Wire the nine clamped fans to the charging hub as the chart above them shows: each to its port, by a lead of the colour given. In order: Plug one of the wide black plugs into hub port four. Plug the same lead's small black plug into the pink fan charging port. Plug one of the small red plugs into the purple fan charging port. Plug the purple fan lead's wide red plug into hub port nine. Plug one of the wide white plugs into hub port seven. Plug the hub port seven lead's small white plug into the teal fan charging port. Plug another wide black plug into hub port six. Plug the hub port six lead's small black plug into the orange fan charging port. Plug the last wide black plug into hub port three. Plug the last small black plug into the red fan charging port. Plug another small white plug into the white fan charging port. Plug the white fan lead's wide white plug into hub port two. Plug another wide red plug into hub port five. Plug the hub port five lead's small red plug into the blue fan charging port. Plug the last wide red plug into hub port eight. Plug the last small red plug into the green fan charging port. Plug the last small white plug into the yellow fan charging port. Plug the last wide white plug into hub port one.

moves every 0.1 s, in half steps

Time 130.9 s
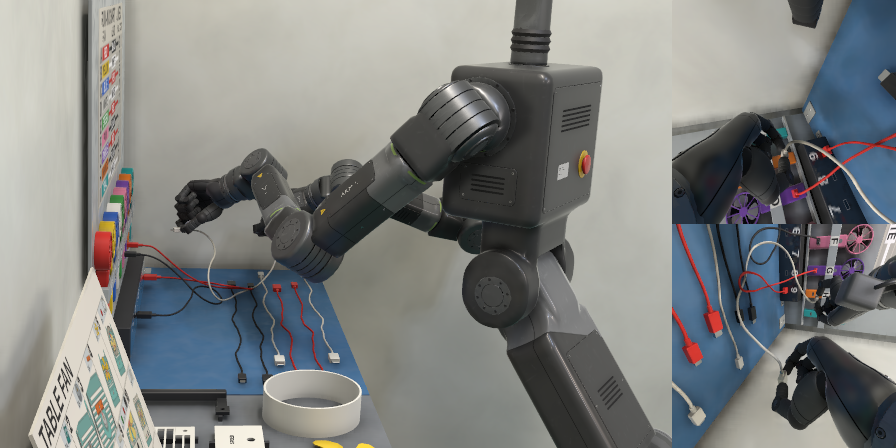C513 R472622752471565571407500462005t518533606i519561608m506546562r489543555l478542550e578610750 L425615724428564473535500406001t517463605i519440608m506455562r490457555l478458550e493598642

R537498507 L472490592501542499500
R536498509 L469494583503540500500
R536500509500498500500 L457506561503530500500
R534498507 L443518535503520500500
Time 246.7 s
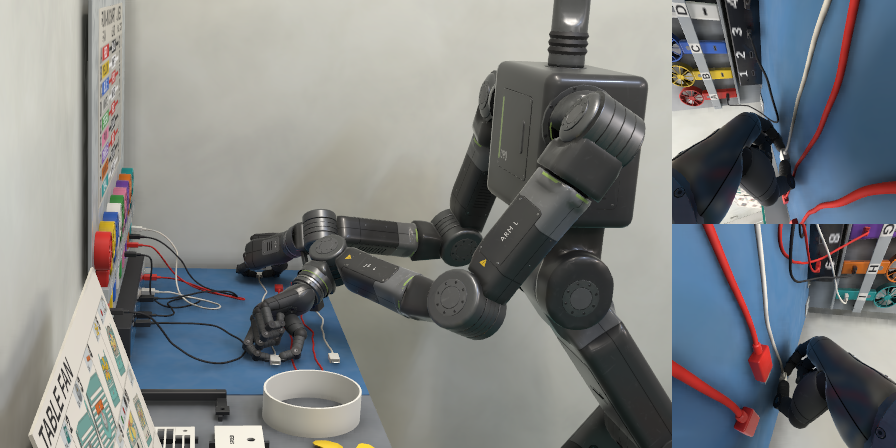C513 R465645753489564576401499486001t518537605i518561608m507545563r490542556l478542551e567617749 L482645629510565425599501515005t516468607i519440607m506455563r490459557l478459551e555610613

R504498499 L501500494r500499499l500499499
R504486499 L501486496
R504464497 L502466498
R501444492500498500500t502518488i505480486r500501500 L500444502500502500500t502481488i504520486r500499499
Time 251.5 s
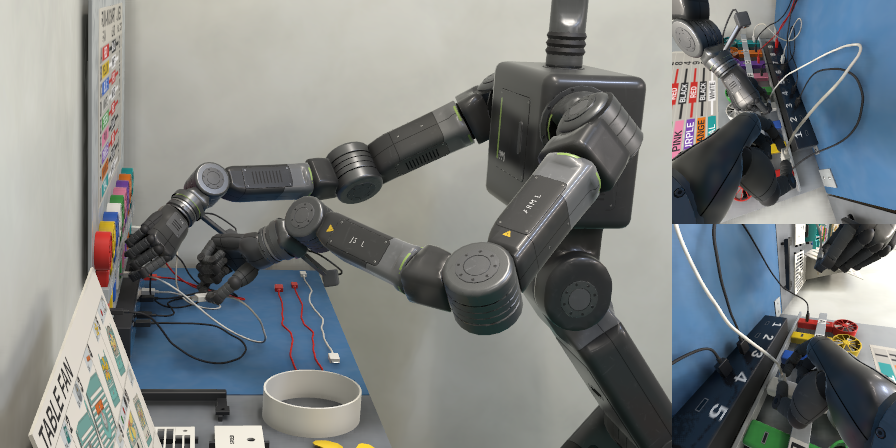C513 R415620657425564487520503402002t519535606i519559608m507545562r490543555l478542550e511581724 L452616618432564464547501412006t517468607i520440607m506454563r490457555l478458550e554588564

hold
R496498503t501512493i502489493r500500501l501500501
R496498503t501514492i502487492
R496498499t501517490i503485490
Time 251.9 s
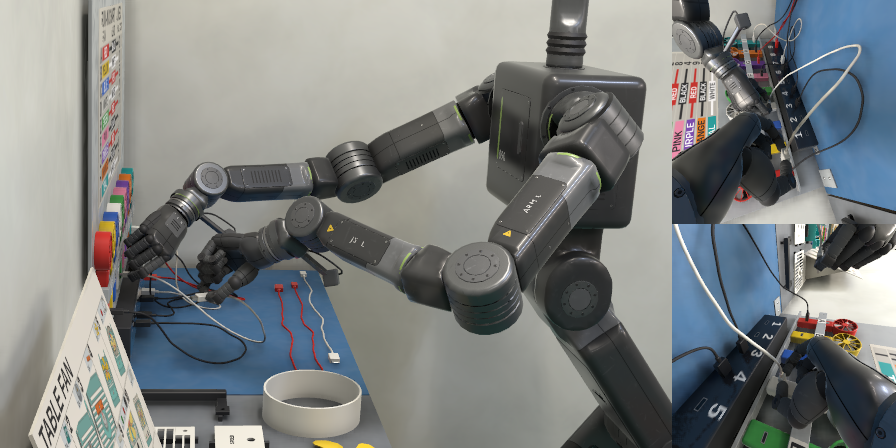C513 R414620657425564487520503402002t519535606i519559608m507545562r490543556l478542550e511581723 L452616618432564464547501412006t517468607i520440607m506454563r490457555l478458550e554588564

R496498499496500501500t501519489i503483489
R493498507488496500500t502521487i505481487
R493502509486496500500t502522486i505480486
R492504503492502499500
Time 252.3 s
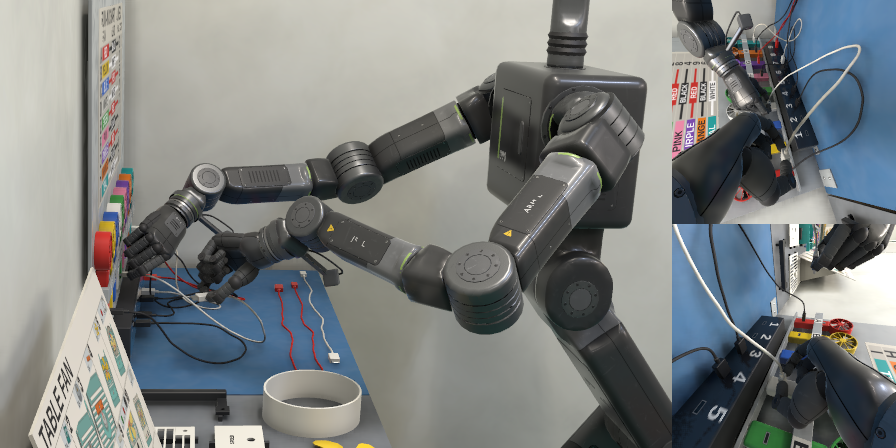C513 R414620657425564482522497402002t519535606i518559608m507545562r490543556l478542551e511581722 L452616618432564464547501412006t517468607i520440607m506454563r490457555l478458550e553588564

R494502497500508500500
R493492493510510501500
R491490495516506502500
R488498504519500504500
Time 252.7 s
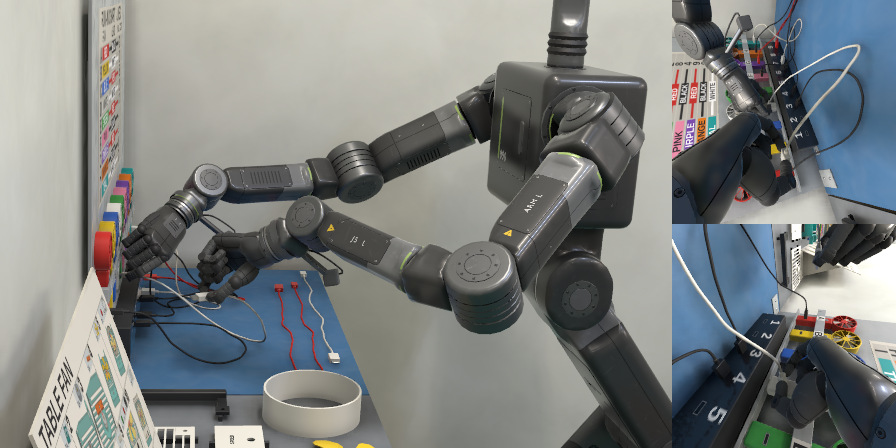C513 R414620657425565488517502402002t520535606i518559608m507545562r490543556l478542551e511580722 L452616619432564464547501412006t517468607i520440607m506454563r490457555l478458550e553588564

R489500506512494502500
R490496501504490501500
R490492501494494499500
R489500506484502500500
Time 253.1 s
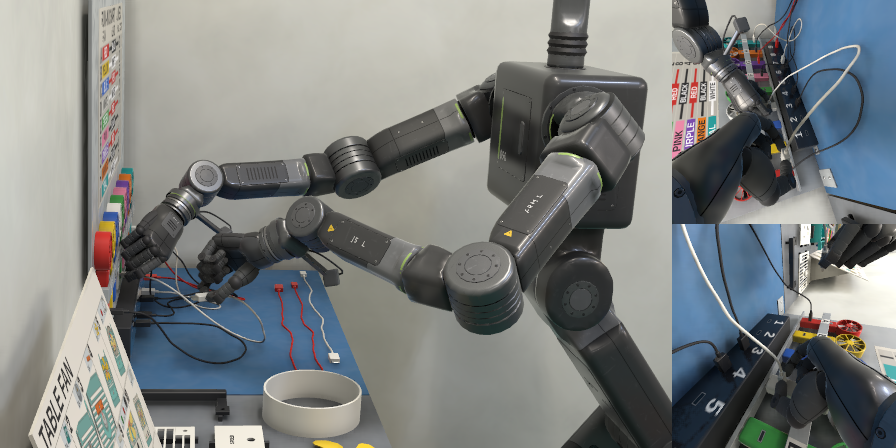C513 R413620657425565487522506403002t521535606i518559607m507545562r490543556l478542551e510578720 L452616618432564464547501412006t517468607i520440607m506454563r490457555l478458550e553588564

R489502506486506500500
R492500503
R494496501
hold
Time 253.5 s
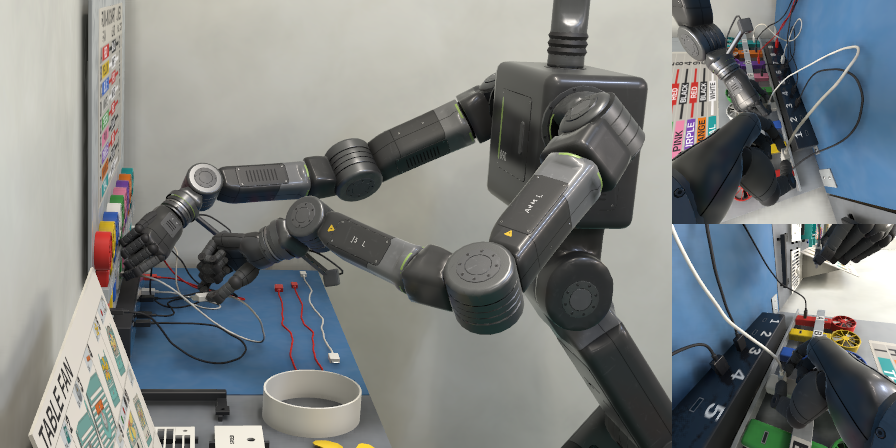C513 R412620657425564485520500402002t521535606i518559607m507545562r490543556l478542551e510579720 L452616618432564464547501412006t517468607i520440607m506454563r490457555l478458550e553588564

hold
Rt499522485
hold
Rt499517490i503485491
Rt499506497i501494497 Lt499493497i501512493
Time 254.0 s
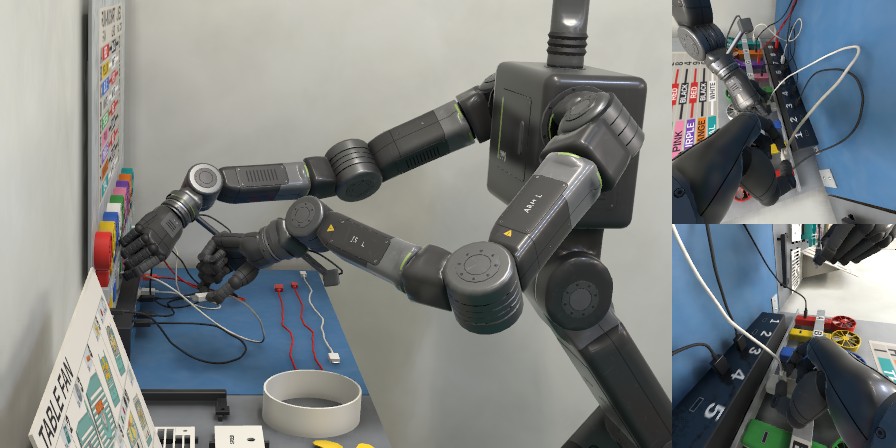C513 R412620657424564485520500402002t520535606i518559607m507545562r490543556l478542551e510579720 L452616618432564464547501412006t517468607i520440607m506454563r490457555l478458550e553588564

R498498502t500499500i499500500
R500498502t500498500i499501500
R502498502t501498500i500502500
R506500503t500498500i500502500
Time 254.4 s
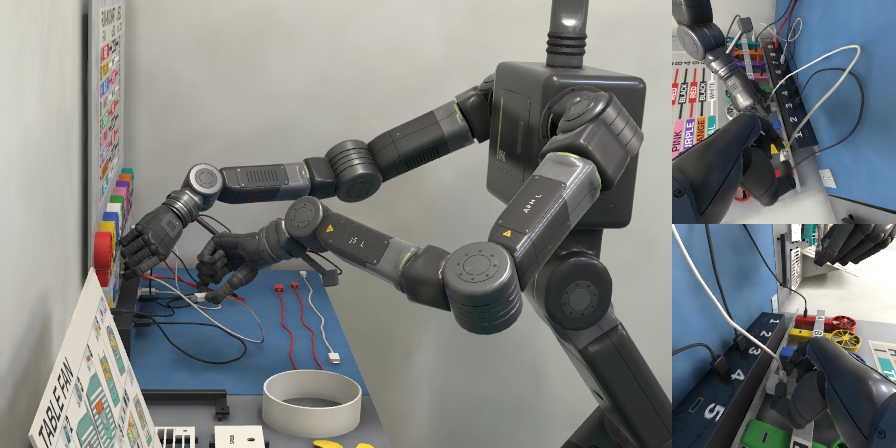C513 R412620656424564485520500402004t521533606i518560608m507545562r490543556l478542551e511580721 L452616618432564464547501412006t517468607i518440608m506454563r490457555l478458550e553588564

R510502503
R519504504
R525504505t499500500i500501500m500499504r500499502l500499501
R525502505t498499500m500498507r500498506l501498505
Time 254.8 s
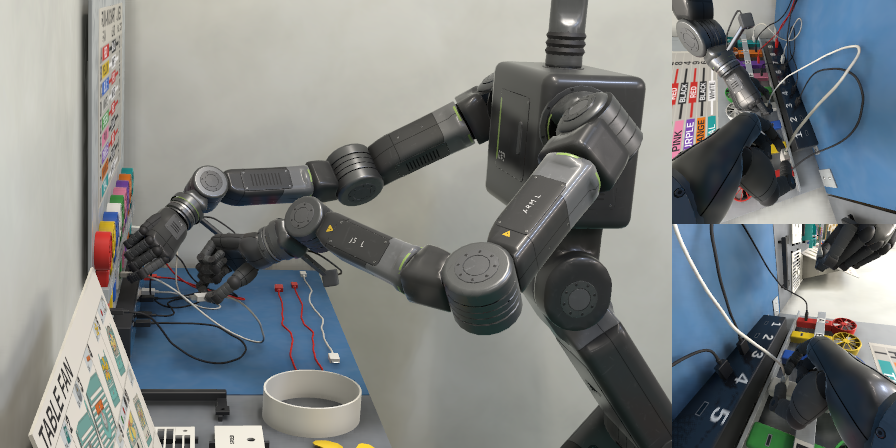C513 R414621657425564485519500402006t520532606i518561608m507545562r490543556l478542551e512583724 L452616618432564464547501412006t517468607i518440608m506454563r490457555l478458550e554588564

R523500505m500498507r500499504l500499503
R514498502m500500506r500497504l500498505
Rt499500500m500500505r500498504l500499504
Rr500499505
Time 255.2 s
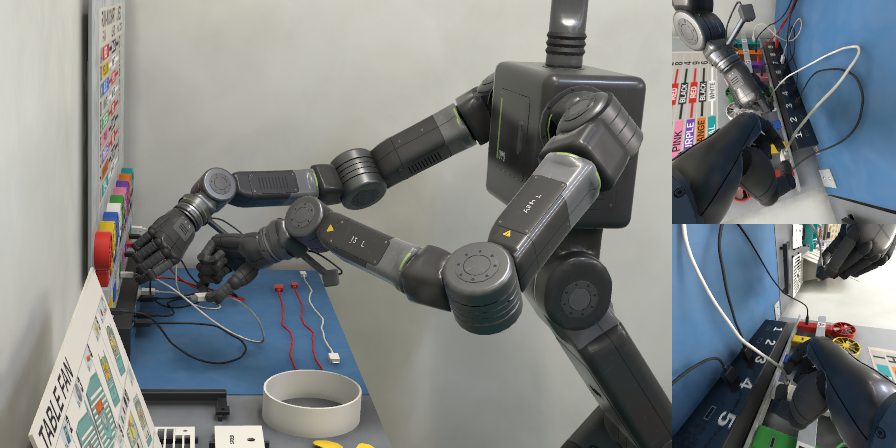C513 R418622658425564485519500402007t518531606i518562608m507543572r490540563l478539557e513585727 L452616618432564464547501412006t517468607i518440608m506454563r490457555l478458550e554588564

hold
Rl501500501
hold
R504496501
hold
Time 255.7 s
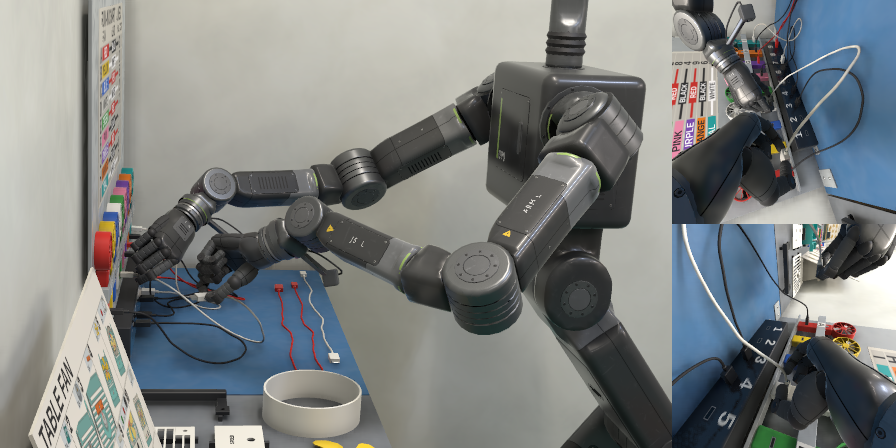C513 R418621657425564485520500402006t518531606i518562608m507543574r490540566l479539559e514585727 L452616618432564464547501412006t517468607i518440608m506454563r490457555l478458550e554588564

hold
R502496502m500500501
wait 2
Rt499504500i500495500
hold
